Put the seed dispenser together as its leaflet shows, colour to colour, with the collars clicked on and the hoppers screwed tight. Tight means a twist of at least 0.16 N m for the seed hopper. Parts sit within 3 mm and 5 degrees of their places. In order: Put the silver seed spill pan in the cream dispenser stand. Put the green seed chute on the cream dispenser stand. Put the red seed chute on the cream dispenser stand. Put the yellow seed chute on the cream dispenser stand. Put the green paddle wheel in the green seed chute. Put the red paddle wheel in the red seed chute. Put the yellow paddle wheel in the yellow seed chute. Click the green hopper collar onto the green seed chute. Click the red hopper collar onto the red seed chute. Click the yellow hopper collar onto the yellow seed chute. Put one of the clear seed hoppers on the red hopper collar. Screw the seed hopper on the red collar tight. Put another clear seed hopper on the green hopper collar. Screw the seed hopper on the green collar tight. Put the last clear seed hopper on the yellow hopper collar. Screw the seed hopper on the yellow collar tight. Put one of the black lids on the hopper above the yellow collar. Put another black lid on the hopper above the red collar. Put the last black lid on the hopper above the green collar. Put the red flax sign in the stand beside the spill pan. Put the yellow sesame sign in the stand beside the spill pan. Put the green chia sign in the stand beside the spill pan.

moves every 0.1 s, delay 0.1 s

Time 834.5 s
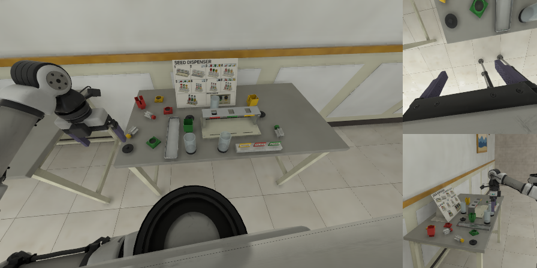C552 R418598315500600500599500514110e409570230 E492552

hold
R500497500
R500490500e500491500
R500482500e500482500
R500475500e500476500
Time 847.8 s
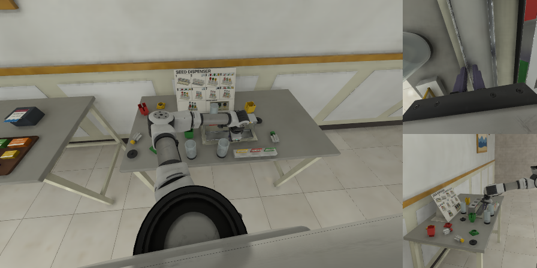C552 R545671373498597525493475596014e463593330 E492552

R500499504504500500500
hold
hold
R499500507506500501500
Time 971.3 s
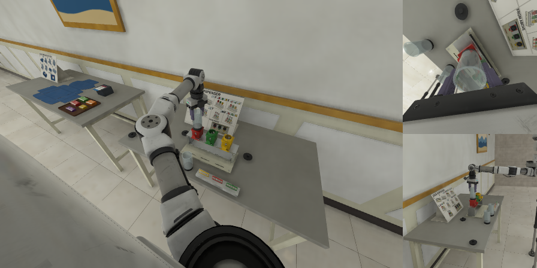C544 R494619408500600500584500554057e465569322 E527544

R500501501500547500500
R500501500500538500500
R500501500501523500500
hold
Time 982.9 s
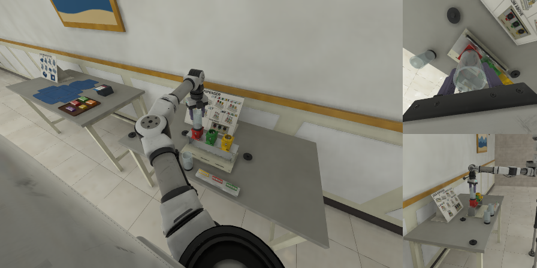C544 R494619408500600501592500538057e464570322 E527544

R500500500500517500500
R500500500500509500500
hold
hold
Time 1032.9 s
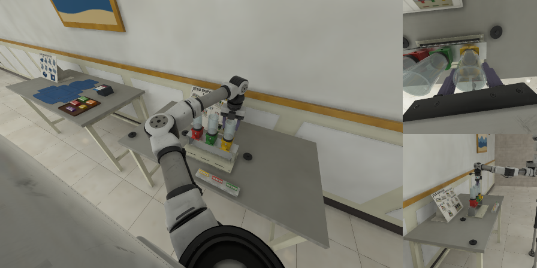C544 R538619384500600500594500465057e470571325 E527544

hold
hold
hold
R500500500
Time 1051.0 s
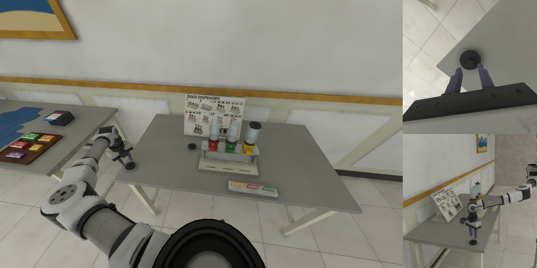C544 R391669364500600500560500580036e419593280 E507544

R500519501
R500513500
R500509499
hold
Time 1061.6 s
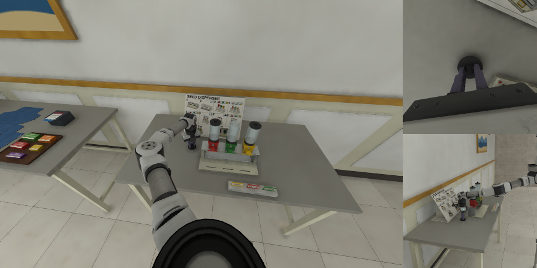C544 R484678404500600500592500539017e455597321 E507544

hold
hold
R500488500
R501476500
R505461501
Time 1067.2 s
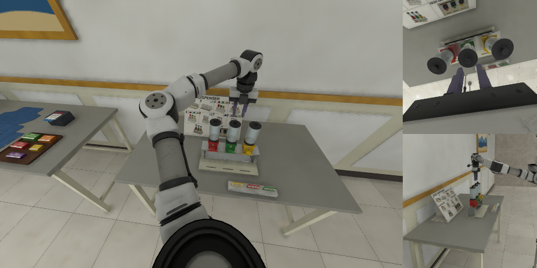C544 R544595378501600501599500484033e471554327 E507544

R517534465504500499531
R517537467504500499500
R516538467505500499500
R516539468505500499500
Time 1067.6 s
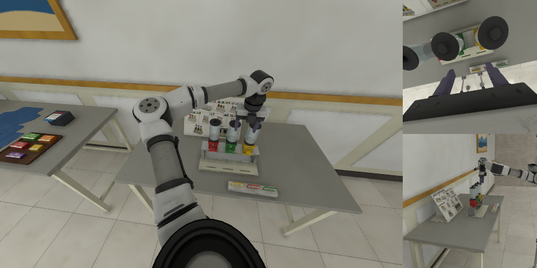C544 R551609363502600508599500485071e467557325 E507544

R516539469505500499500
R516540470505500499500
R515540470505500499500
R515540470504500499500e509517507
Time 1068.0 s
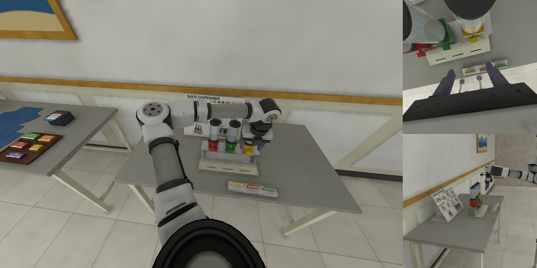C544 R558625351503599515599500485071e466562327 E507544

R515540471504500499500e512519508
R515542472505500499500
R514542473505500499500
R513543473505500499500
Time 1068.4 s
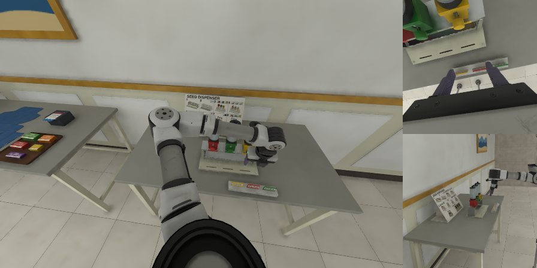C544 R564642339503598522599500485071e471568330 E507544

R512545476505500499500
R509541481504500499500
R506532488503500499500
R503520495
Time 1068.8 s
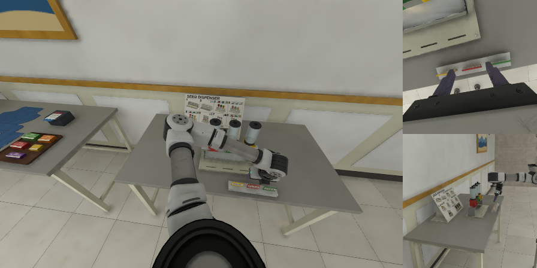C544 R568659330505596528599500485071e480577333 E507544

hold
hold
hold
R499500500
R499505500501500500500
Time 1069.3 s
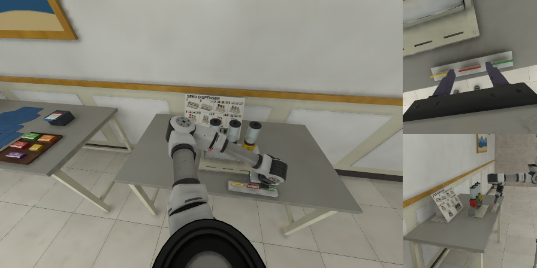C544 R568663329505596529599499485071e482579334 E507544

R498514500
R498520499e500513500
R498522500500501500500e501517499
R500518500
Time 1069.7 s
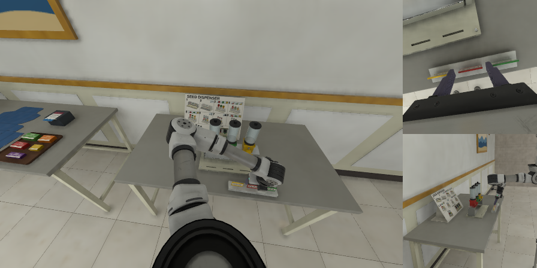C544 R568668329505595530599500485071e482583334 E507544

R500513499
R500506500
hold
hold
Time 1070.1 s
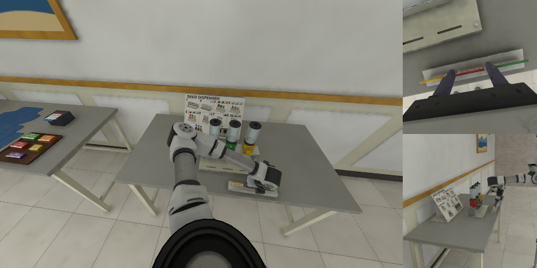C544 R568673329505595530599500484071e482586333 E507544

R500500500500500500480
hold
hold
hold
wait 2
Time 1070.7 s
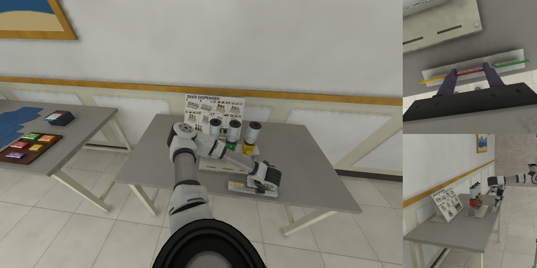C544 R568673329505595530599500484059e482587334 E507544

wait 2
R500489500
R500477501
R497464508
R493459517
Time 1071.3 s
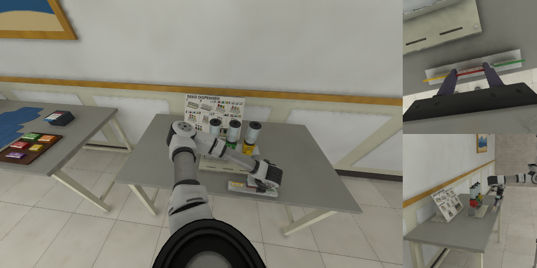C544 R568669329505595530599499484059e481584333 E507544

R480471528500499501500
R467490535e463488488
R457504535500499500500e455498483
R452508531
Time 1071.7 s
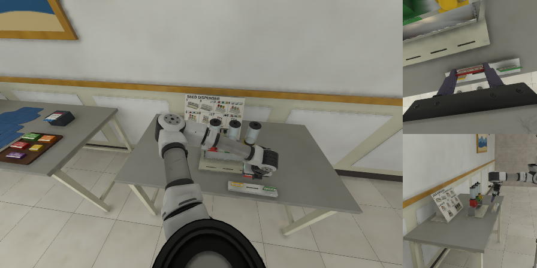C544 R560658339504595530599500485059e471575331 E507544

R450508527
R449505526500499500500
R448505524
R447505524
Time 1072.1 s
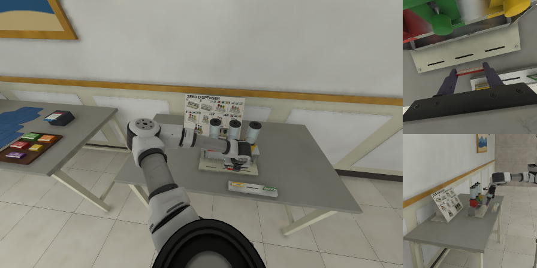C544 R540661351505595529599500486059e453573321 E507544

R448508522
R452511521500499501500e473502477
R467516515
R484520507
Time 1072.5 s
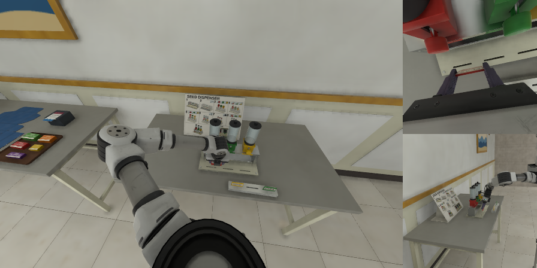C544 R519664361504595529599500486059e440571311 E507544

R496514502
hold
hold
hold
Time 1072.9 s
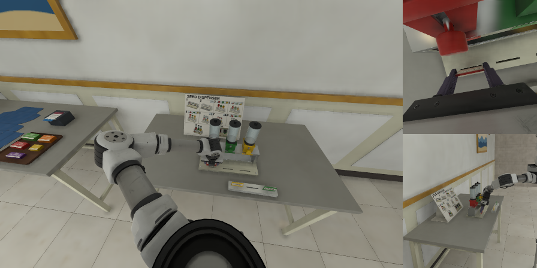C544 R515669362504595530599500487059e438575310 E507544

R500501500500500499500
R500504500
R500506500500501499500
R500506500
R500505500
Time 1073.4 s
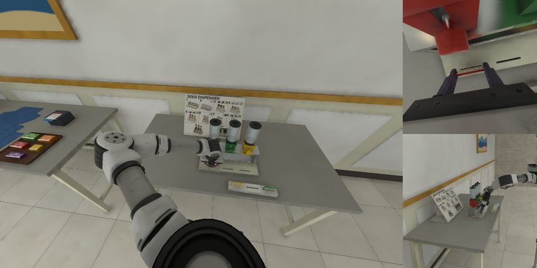C544 R515670362505595530599499486059e438576310 E507544

R500505500
R500505500
R500506500
R500505500
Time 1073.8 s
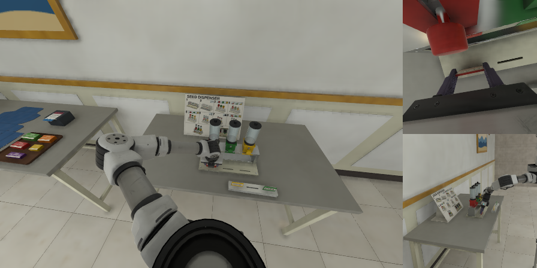C544 R515672362505595529599499486059e438577310 E507544

R500505500
R500505500
R500505500
R500504500
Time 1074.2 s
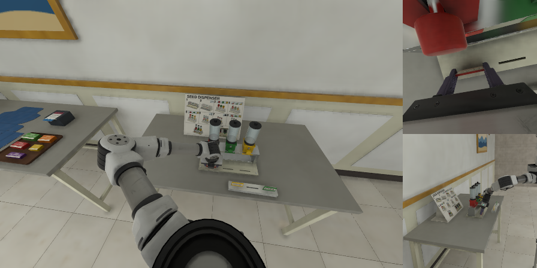C544 R515675362505595529599499486059e438578310 E507544

hold
R500500500
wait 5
R500500500500500500511
hold
hold
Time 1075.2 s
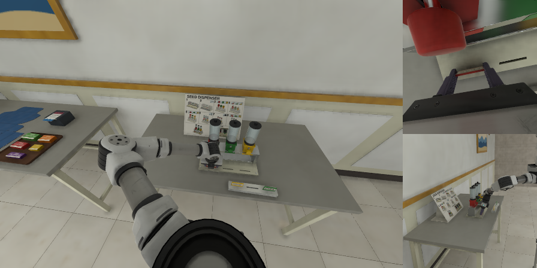C544 R515675362505595530599499486059e439579310 E507544

hold
hold
hold
R500497500
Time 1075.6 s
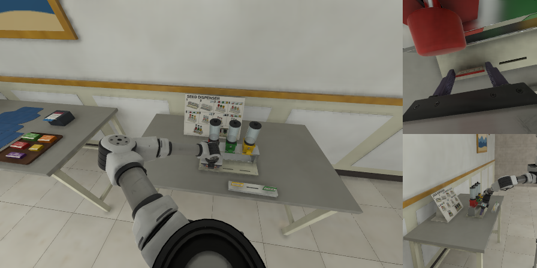C544 R515675362505595530599499486070e439579310 E507544

R500489500
R500478499
R501464499
R507458494
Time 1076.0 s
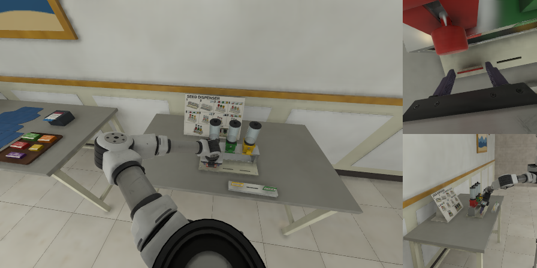C544 R515669362505595530599499486070e438576309 E507544

R519462483
R530474472
R537486467
R539494465500501500500
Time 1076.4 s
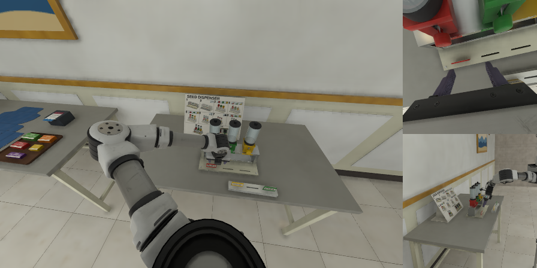C544 R524655354505595530599499486070e440566310 E507544

R539500464
R539505464e529512524
R538512464e532519525
R533517469499501500500
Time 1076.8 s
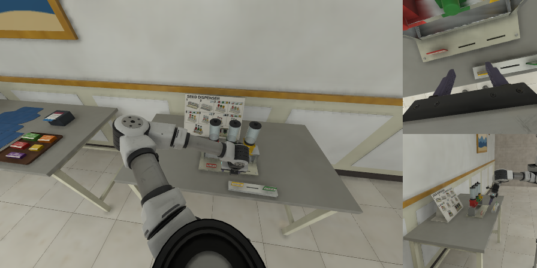C544 R540656340505595530599499485070e450568318 E507544

R521520480
R510517491
R503511497500500500500
hold
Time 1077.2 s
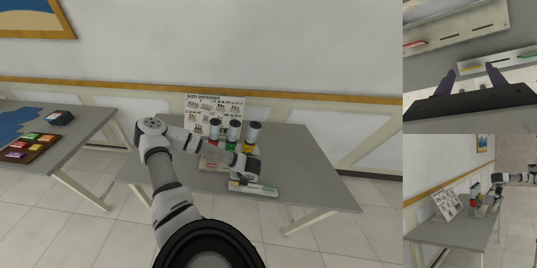C544 R547662332505596529599500484070e460574325 E507544

hold
R500500500
R500503500
R500511500
R500518500
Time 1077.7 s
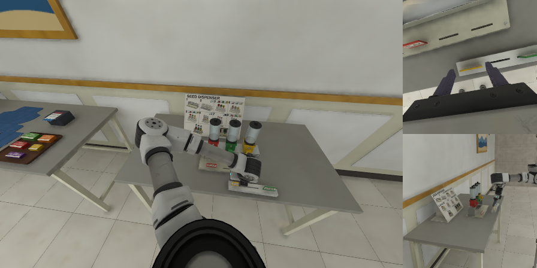C544 R547663332505595529599500484070e460575326 E507544

R501521500
R500518500
R500513499
R500507500
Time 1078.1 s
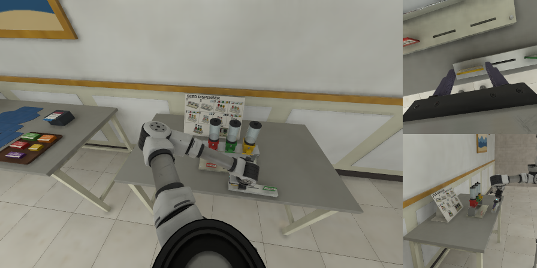C544 R547671332505596529599500484070e461580326 E507544

hold
hold
R500500500500500501481
hold
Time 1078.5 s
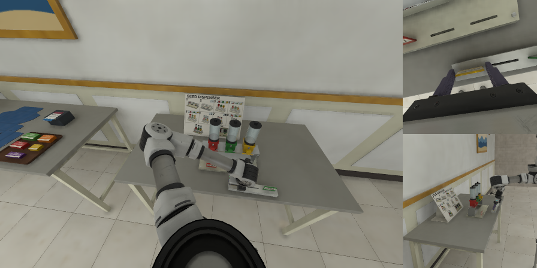C544 R547673332505595529599500484070e462581327 E507544

R500500500500500500500
hold
hold
hold
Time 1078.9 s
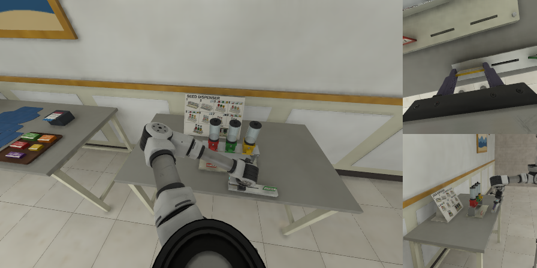C544 R547673332505596529599500484059e462581327 E507544

R500492500
R500482500500500500490
R501468502e494482497
R504461506
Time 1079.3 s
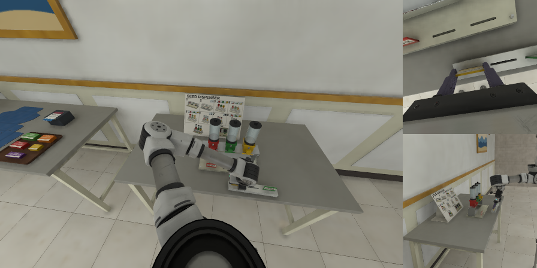C544 R547669332505596529599500484059e462579326 E507544

R513468518500499500500
R522483530
R527497538
R528506539500499500500
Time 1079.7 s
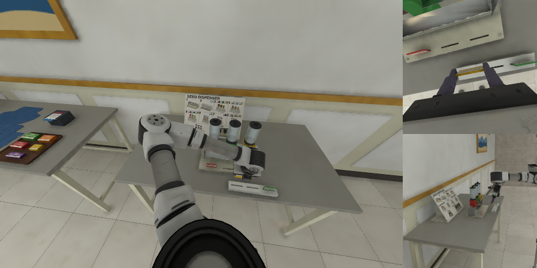C544 R552657339504596529599500485059e464572327 E507544

R526516536
R522523530
R514525519
R506522508
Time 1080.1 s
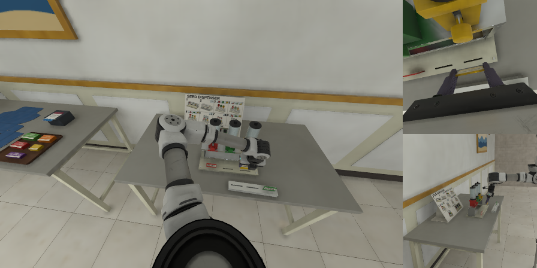C544 R563663353504596529599500486059e475577332 E507544

R501514501
hold
hold
R500500500500499500500
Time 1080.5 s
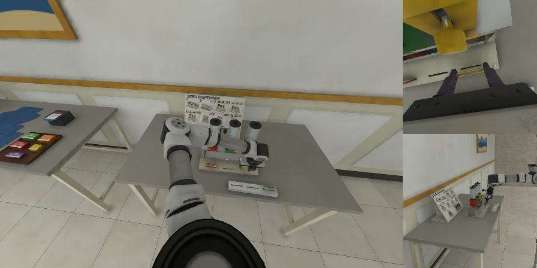C544 R564669356504596529599500486059e477581333 E507544

hold
hold
hold
R500502501500501500500
R500504501
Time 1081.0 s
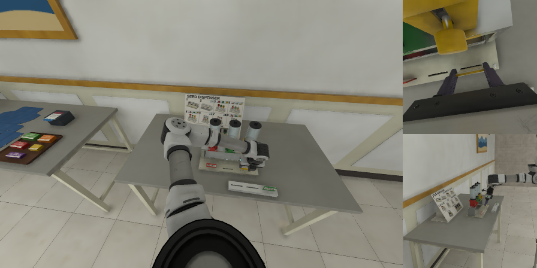C544 R564669356504596529599500487059e477581333 E507544

R500506501
R500506500
R500505500
R500505500
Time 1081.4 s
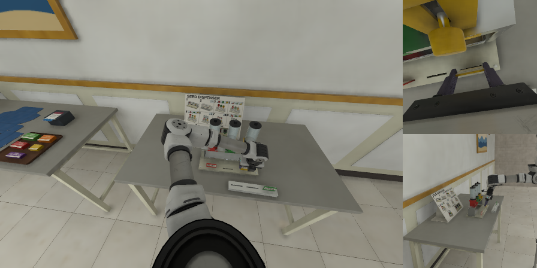C544 R565671356504596529599500486059e478582333 E507544

R500505501
R499505500
R499505500
R500505500
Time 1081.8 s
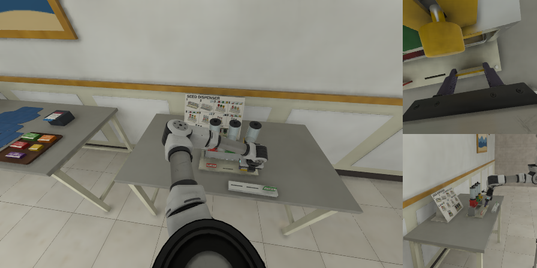C544 R564673356504596529599500486059e478583333 E507544

R500505500
R500505500
R500504500
R500500500
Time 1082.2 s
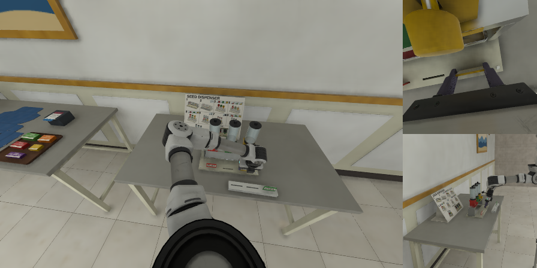C544 R564675356504595529599500486059e478584333 E507544

hold
hold
hold
hold
hold
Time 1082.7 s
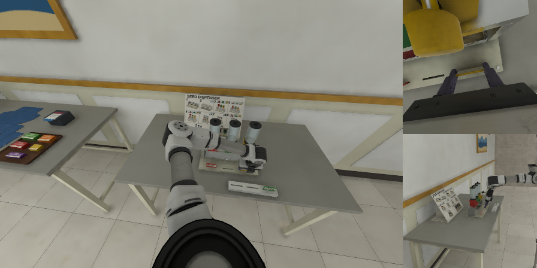C544 R564675356504596529599500486059e478584333 E507544

R500500500500500500511
hold
hold
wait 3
R500499500
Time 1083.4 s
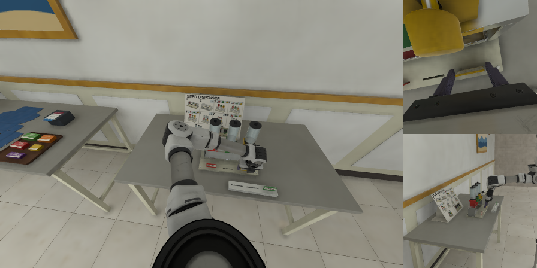C544 R564675356504595529599500486070e478584333 E507544

R500493500
R500484500
R500471500
R501460500
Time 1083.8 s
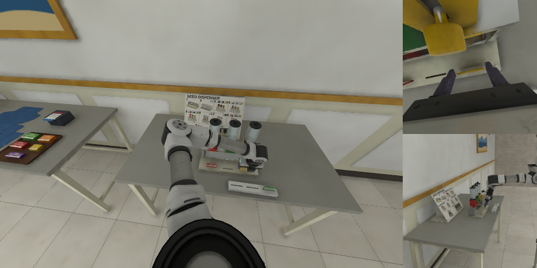C544 R564670356504595529599500486070e478582333 E507544

R507458492
R515464482
R523477471
R528489465500501501500
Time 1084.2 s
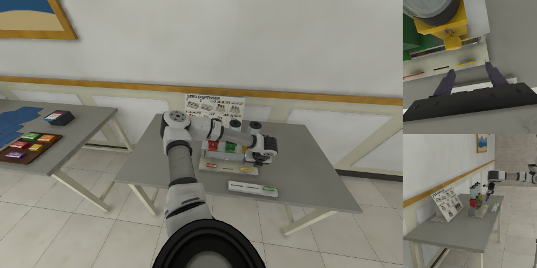C544 R568655351504595530599500486070e478573332 E507544

R531499461
R531504460500501500500
R530511461e536514505
R528517464
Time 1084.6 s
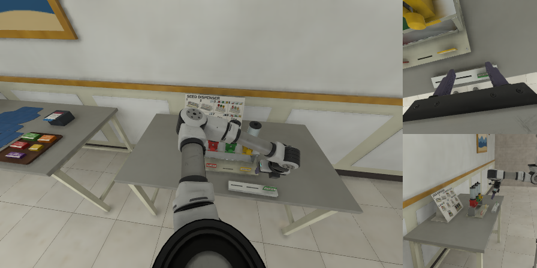C544 R581654335504595530599500485070e491572335 E507544

R520521475
R511520486
R504513495
hold
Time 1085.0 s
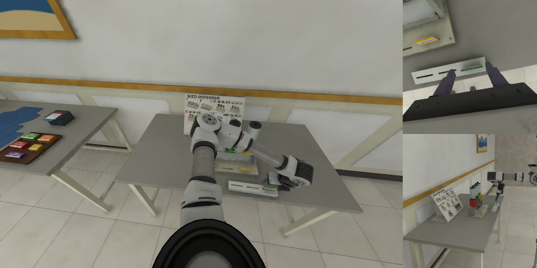C544 R588662326504595530599501485070e503578336 E507544

hold
hold
R500509500500501499500
R500518500
R500523500
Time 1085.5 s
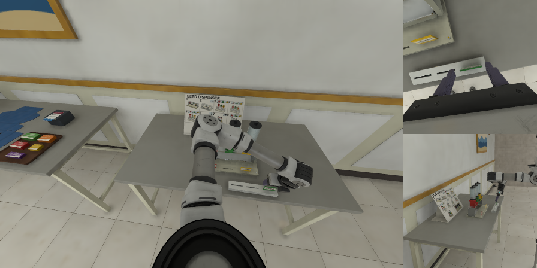C544 R588664326505595530599500484070e503580336 E507544

R501520500
R500515500
R500509500
hold
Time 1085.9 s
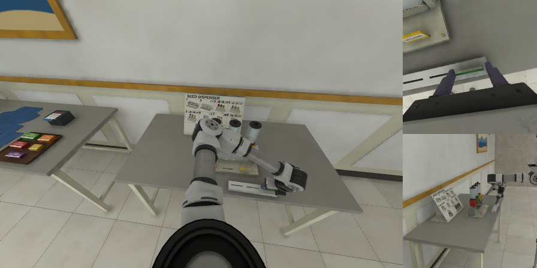C544 R588672326505595529599500484070e504584336 E507544

hold
hold
R500500500499500500481
hold
